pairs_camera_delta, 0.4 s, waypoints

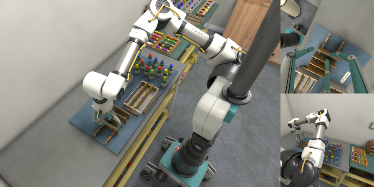R -157 140 837, 0 60 80, -83 -44 33, 48, tips 0 -61 203, 13 8 200, -13 8 200. Base. Camera 1666, 0 -60 -80

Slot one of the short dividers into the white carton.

position x=+0 y=+0 z=+0 grip=+8 thumb thumb_x=+0 thumb_y=-13 thumb_z=-3 index index_x=+0 index_y=+0 index_z=+0 middle middle_x=+0 middle_y=+0 middle_z=+0 | base forward=+0 left=+0 turn_left=+0.0
